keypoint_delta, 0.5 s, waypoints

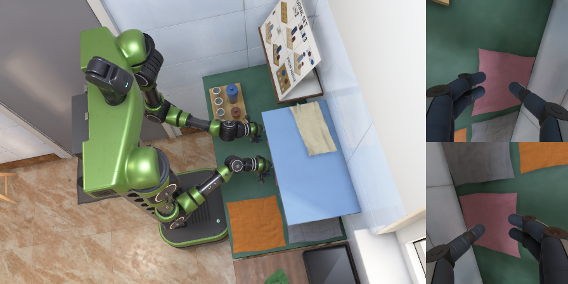R 62 1659 539, 46 88 4, -88 47 -8, 33, tips 0 -26 145, 12 24 147, -12 24 147. L 33 1660 724, 45 88 11, 86 -47 20, 33, tips 0 26 146, 12 -24 147, -12 -24 147. Base. Camera 1825, -12 91 39, 99 13 0

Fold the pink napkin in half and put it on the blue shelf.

R504579500503498500494502499t500500500i500500500m500500500 L504578501502500500494503498t500500500i500500500m500501500 B500500500
